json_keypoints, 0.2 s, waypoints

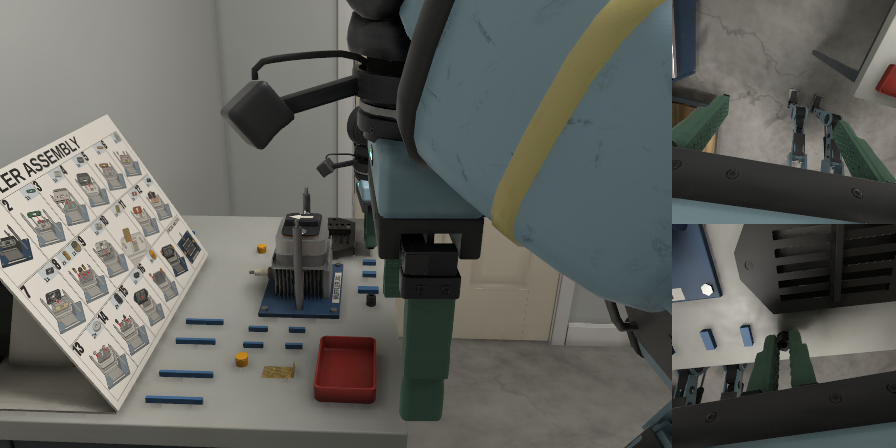R 396 -390 33, 1 0 -100, 8 -100 0, 12. L 411 287 282, 0 0 -100, 0 -100 0, 110. Base. Camera 452 575 471, 1 -92 -39, -100 -1 0
{"right": {"points": [395.5, -389.3, 153.4, 394.9, -373.6, 33.4, 397.5, -405.5, 33.5]}, "left": {"points": [411.2, 286.6, 401.6, 411.3, 221.6, 281.7, 411.2, 351.6, 281.6]}, "base": [0.0, 0.0, 0.000]}

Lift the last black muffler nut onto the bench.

{"right": {"points": [395.6, -389.2, 141.9, 396.6, -379.6, 21.9, 395.9, -399.6, 22.0]}, "left": {"points": [411.2, 286.7, 401.6, 411.3, 221.7, 281.6, 411.2, 351.7, 281.6]}, "base": [-0.1, 0.1, 0.000]}
